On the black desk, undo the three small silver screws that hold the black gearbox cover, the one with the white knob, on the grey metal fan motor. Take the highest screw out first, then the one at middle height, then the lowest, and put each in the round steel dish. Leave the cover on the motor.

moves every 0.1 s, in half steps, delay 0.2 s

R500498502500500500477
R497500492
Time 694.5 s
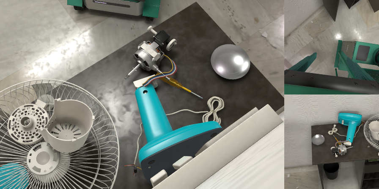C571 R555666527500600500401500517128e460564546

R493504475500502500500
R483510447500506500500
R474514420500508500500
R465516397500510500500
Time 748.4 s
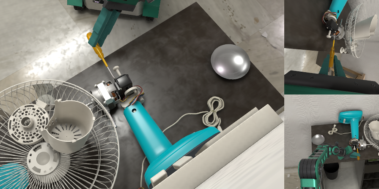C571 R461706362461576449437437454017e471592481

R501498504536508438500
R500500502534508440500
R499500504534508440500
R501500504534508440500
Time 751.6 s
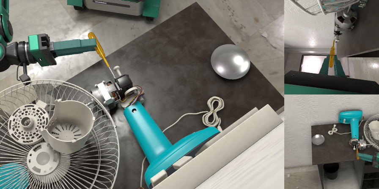C571 R462705362598504518494599511017e381686452

R506500499484500528500
R506500499476498543500
R506500497469494554500
R506500497464492562500
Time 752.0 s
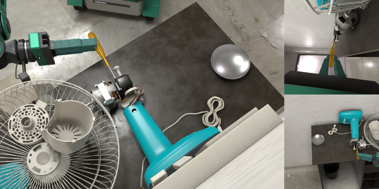C571 R462705362597518518481598504017e382673452

R505498495461492563500
R505500495462492562500
R505500495462492560500
R505500495462492562500
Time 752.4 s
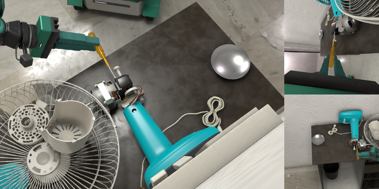C571 R462706362581556515447583482017e388646453

R505500495462490562500
R505498495462490562500
R503498494464490562500
R503498494462490562500e653440530
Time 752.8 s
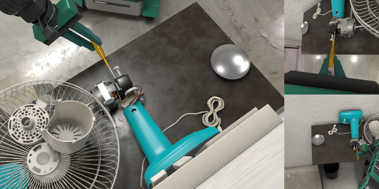C571 R462706362544590498418540459017e418606463

R503496494462488562500e647460532
R503496494462488562500e642480527
R503496494462488562500e632498522
R503496494462486562500
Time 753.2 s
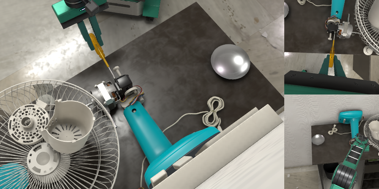C571 R461707361502597476414490450017e449591475

R505496495464486562500
R505494495464486562500
R504496497464486562500
R504496497466486560500
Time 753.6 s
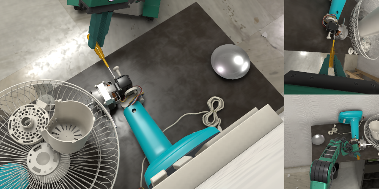C571 R461706361465580451433442454017e474593481

R506496497466486562500
R506494497466486562500
R506496497466486562500
R508496497471490551500
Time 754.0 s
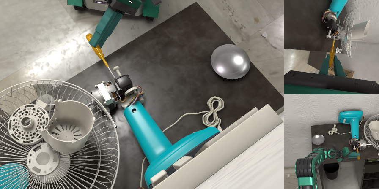C571 R460706361443549434464413467017e492603481

R508498497481492538500
R506498497491492521500
R506498497497494508500
hold
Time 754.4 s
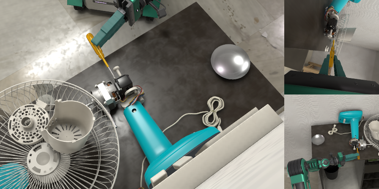C571 R461705361436511424500401485017e511626478

hold
R504500501500498500500
R501498506500500498500
R501498508508502489500
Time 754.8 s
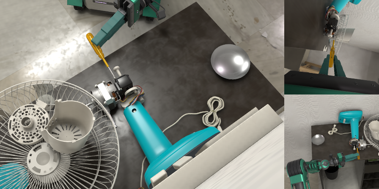C571 R461705361436509424503401486017e512628478

R499498508516504474500
R497500504526508455500
R499500504534510440500
R502498502539510435500
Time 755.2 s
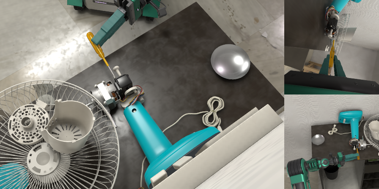C571 R461705362436518426494402481017e508621479

R502496502539508433500
R502498502539508431500
R504496503537510430500
R504498503537510432500
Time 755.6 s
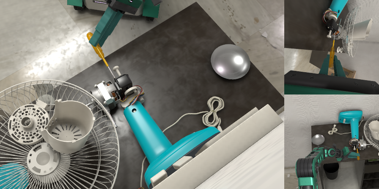C571 R461706362452568444447427458017e477594481

R502498502539508431500
R502498502537508432500
R499498504537508434500
R501498504537510436500
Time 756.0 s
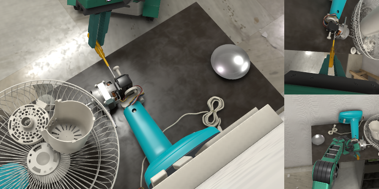C571 R462706362483592466421467449017e458590478

R500498502534510438500
R500500502534510438500
R500500502535510436500
R500500502537510434500
